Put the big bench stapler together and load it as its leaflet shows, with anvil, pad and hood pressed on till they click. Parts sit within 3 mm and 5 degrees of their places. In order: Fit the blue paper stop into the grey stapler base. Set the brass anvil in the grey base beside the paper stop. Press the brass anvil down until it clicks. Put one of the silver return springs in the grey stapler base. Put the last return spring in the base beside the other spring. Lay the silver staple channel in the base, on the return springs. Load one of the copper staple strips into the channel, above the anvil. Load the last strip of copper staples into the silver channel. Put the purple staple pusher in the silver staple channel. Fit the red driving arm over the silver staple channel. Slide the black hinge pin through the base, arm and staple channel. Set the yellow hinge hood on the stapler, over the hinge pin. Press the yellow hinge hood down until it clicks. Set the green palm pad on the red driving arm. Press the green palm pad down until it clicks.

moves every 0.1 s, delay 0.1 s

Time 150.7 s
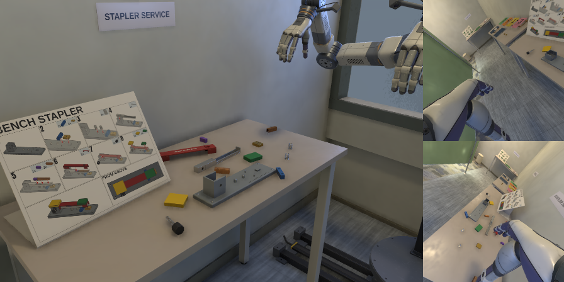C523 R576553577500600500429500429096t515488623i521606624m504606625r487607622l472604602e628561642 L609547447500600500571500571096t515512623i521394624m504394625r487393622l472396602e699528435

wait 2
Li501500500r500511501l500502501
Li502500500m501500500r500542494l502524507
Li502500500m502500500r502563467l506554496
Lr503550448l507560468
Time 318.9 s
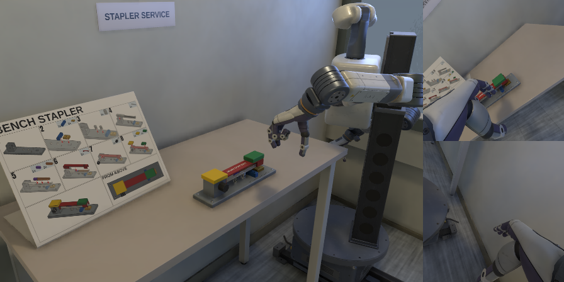C523 R676720714500600500402500518096t515488623i521606624m504606625r487607622l472604602e729634647 L553598474499600500569501428070t515495624i523410625m506410625r490460566l479460559e636563493

L510496484
L506498490
L504499494
L501499497
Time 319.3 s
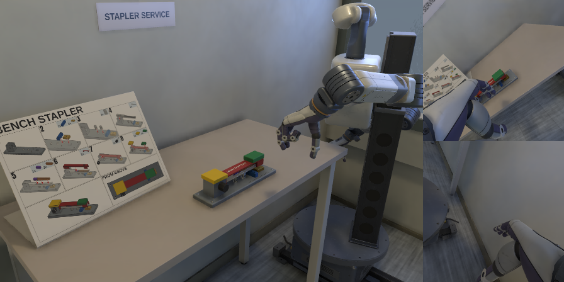C523 R676720714500600500402500518096t515488623i521606624m504606625r487607622l472604602e729634647 L557596467500600500569500428070t515495624i523410625m506410625r490460566l479460559e635563493

hold
L500500500
hold
hold
L497501504t500499500i500501500
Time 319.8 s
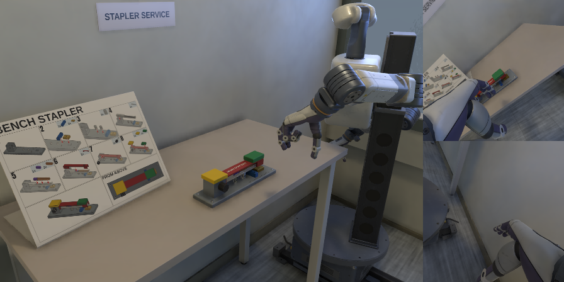C523 R676720714500600500402500518096t515488623i521606624m504606625r487607622l472604602e729634647 L557596467500600500569500428070t515495624i523410625m506410625r490460566l479460559e635563493

L493501510t500494501i500504501m500502500r500500499
L488502517t500497500i500503500m500503500r499500500
L484503524500499500500t500495500i500503500r500500499e499496500
L479504531t500501500i500499500m500501500r500500501e499495501
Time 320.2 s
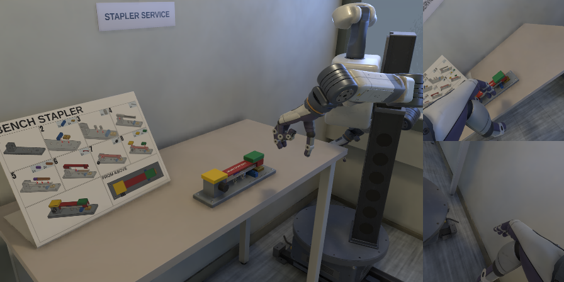C523 R676720714500600500402500518096t515488623i521606624m504606625r487607622l472604602e729634647 L554597472500600500569500428063t515492625i523414625m506413625r490460566l479460559e635563493

L475504537i501500500m500501500r500500501e495495500
L471505541500499500500r500500501e492498499
L470507542r500500499e490497499
L472510541r500500499e488497499
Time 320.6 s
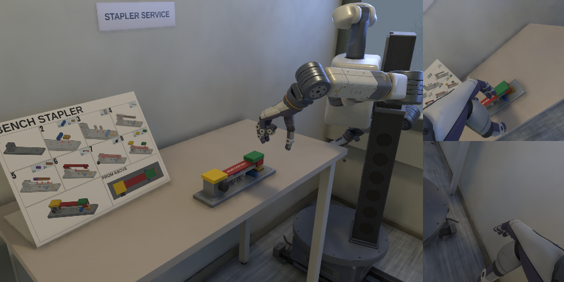C523 R676720714500600500402500518096t515488623i521606624m504606625r487607622l472604602e729634647 L543599487501600500570499429063t515492625i524414625m506414625r490460567l479460559e634561493

L474513538500499501500
L479517531
L485519522
L492519512
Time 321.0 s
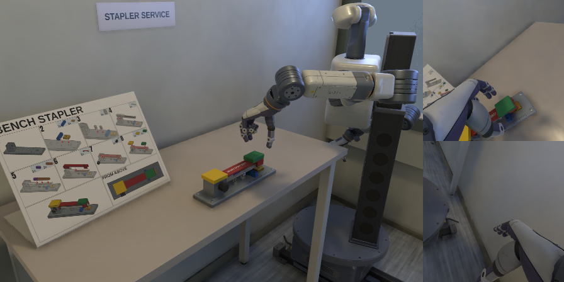C523 R676721714500600500402500518096t515488623i521606624m504606625r487607622l472604602e729634647 L533604501500600499571499429063t515492625i524414625m506414625r490460566l479460559e628560492

L497516505
L500510500
L500506500
hold
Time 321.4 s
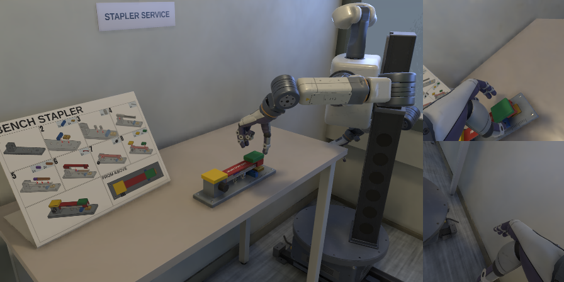C523 R676720714500600500402500518096t515488623i521606624m504606625r487607622l472604602e729634647 L532610503500600500571500429063t515492625i524414625m506414625r490460566l479460559e627562492

L500501500
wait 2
L500504500501499500500t500496500i499505500m500505500
L500507500501498500500
L500511500i500505500m500505500
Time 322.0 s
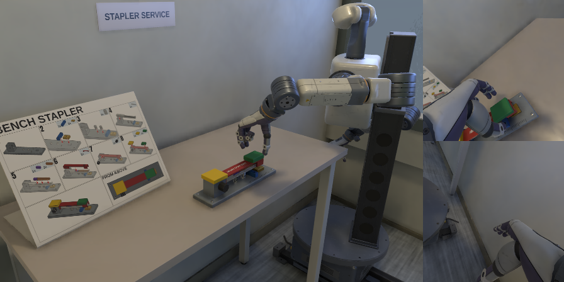C523 R676721714500600500402500518096t515488623i521606624m504606625r487607622l472604602e729634647 L532611503500600500571500430062t515492625i524415625m506415625r490460566l479460559e627562492

L500512500t500496500i500505500m500505500
L500511500t500496500i500505500m500505500
L500508500t500496500i500505500m500505500
Lt500496500i500505500m500505500
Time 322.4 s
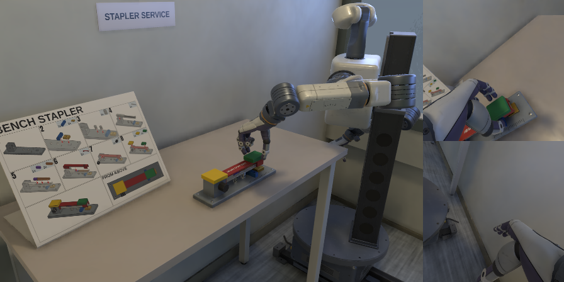C523 R676720714500600500402500518096t515488623i521606624m504606625r487607622l472604602e729634647 L532616504500600501572500431049t515487625i524422625m506422626r490460566l479460559e627563492

L500501500t500496500i500505500m500505500
Lt500496500i500505500m500505500
Lt500495500i500505500m500506500
Lt500495500i500502500m500503500
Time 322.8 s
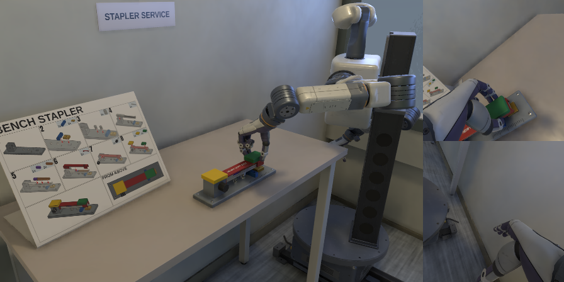C523 R676721714500600500402500518096t515488623i521606624m504606625r487607622l472604602e729634647 L532617504500600501572500431039t515482625i524428625m506428626r490460566l479460559e627564492

Lt500497499m500501499
Lt500492498i500503499m500503498r500500498l500500499
Lt500488498i499506499m500506498r500500497l500500497
Lr500500497
Lt501488498i499507499m500507498r500500497l501500497
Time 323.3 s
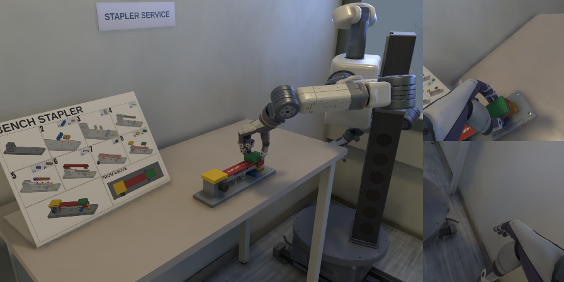C523 R676720714500600500402500518096t515488623i521606624m504606625r487607622l472604602e729634647 L532617503500600501572500431036t515480624i524429625m506429625r490460564l479460557e627564492

Lr500500497
Lr500500497l501499498
Lr500500497l500500498
Lt500494499i500503499m500503499r500500499l500500499
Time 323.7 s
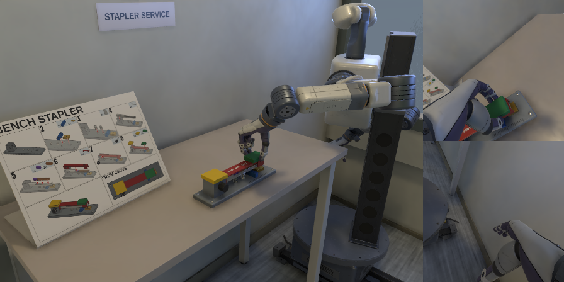C523 R676720714500600500402500518096t515488623i521606624m504606625r487607622l472604602e729634647 L532617503500600501572500431035t515480624i524430626m506429625r490460560l479460554e627564492

Lt499500500i499500500m500501500r500500502l500501501
Lt500502500i500498500m500498500r500500502
Lt500504500i500496500m500496500
Lt500510500i500488500m500488500r500500502l500500502
Lt500513500i500485500m500485500
Lt500509500r500500502
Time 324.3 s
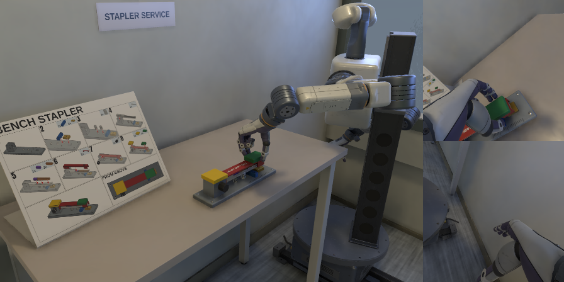C523 R676720714500600500402500518096t515488623i521606624m504606625r487607622l472604602e729634647 L532617503500600501572500431052t515488625i523421626m506420626r490460562l479461556e627564492

Lr500500502l500500502
Lm500499500
Lr500500502l500500502
Lt500499500
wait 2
L500499500
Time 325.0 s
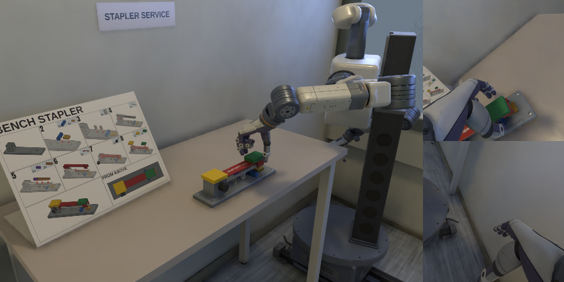C523 R676721714500600500402500518096t515488623i521606624m504606625r487607622l472604602e729634647 L532617503500600501572500431066t515494624i524413626m506413626r490460566l478461559e627564492

L500496500
L500492500
L501485498
L503477495
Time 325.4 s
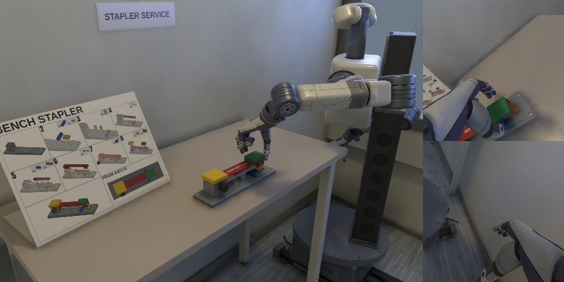C523 R676720714500600500402500518096t515488623i521606624m504606625r487607622l472604602e729634647 L532614503500600501572500431066t515494624i524413626m506413626r490460566l478461559e628563492

L509473487
L518473476e511493503
L525477465
L529482459
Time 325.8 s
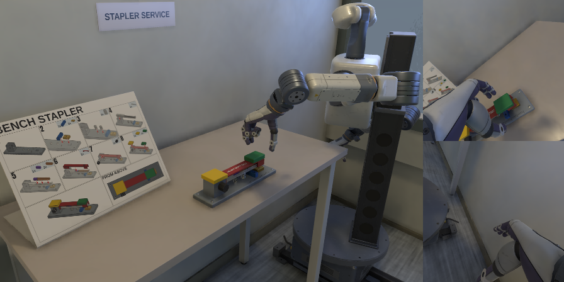C523 R676720714500600500402500518096t515488623i521606624m504606625r487607622l472604602e729634648 L537604496500600501572501431066t515494624i524413626m506413626r490460566l478461559e630561492

L529486458
L529488458
L527490462
L523492467e502497501
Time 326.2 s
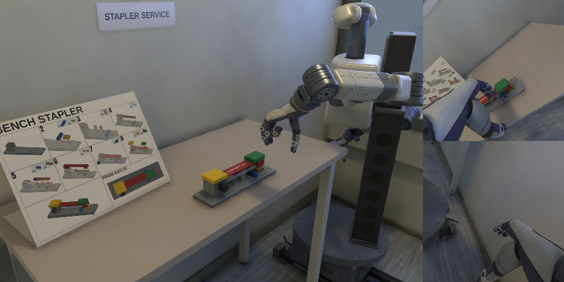C523 R676721714500600500402500518096t515488623i521606624m504606625r487607622l472604602e729634648 L549598479499600501572501431066t515494624i524413626m506413626r490460566l478461559e636562493

L518494474
L513496481
L508497488
L504499494
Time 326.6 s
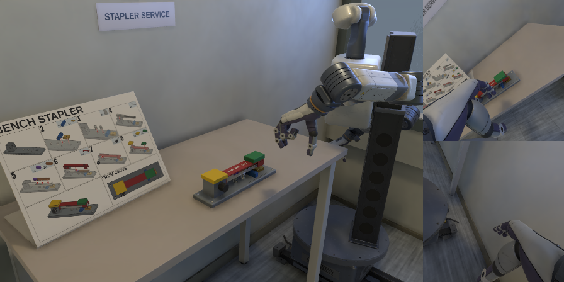C523 R676720714500600500402500518096t515488623i521606624m504606625r487607622l472604602e729634648 L556596469500600501572501431066t515494624i524413626m506413626r490460566l478461559e637562493

L502499497
hold
hold
hold
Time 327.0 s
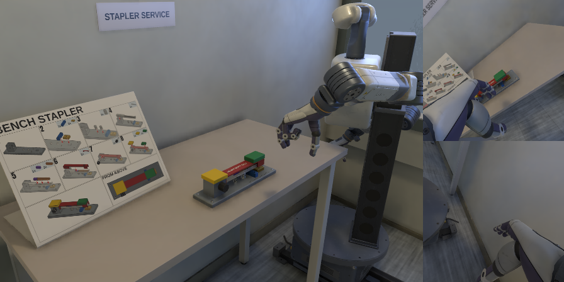C523 R676720714500600500402500518096t515488623i521606624m504606625r487607622l472604602e729634648 L557595468500600501572501431066t515494624i524413626m506413626r490460566l478461559e636562493

hold
hold
hold
hold
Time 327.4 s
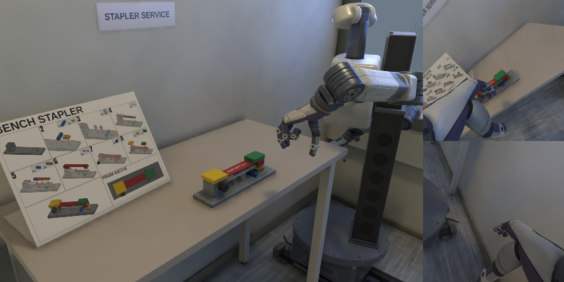C523 R676721714500600500402500518096t515488623i521606624m504606625r487607622l472604602e729634648 L557595468500600501572500431066t515494624i524413626m506413626r490460566l478461559e636562493

hold
hold
hold
hold
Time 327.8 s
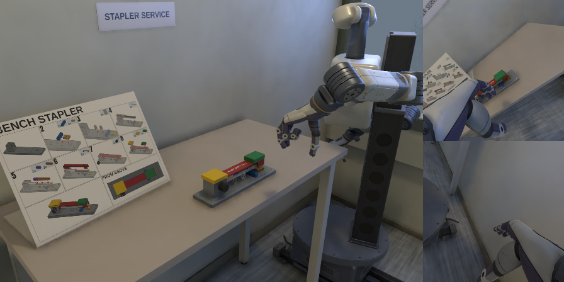C523 R676720714500600500402500518096t515488623i521606624m504606625r487607622l472604602e729634648 L557595468500600501572500431066t515494624i524413626m506413626r490460566l478461559e636562493

done
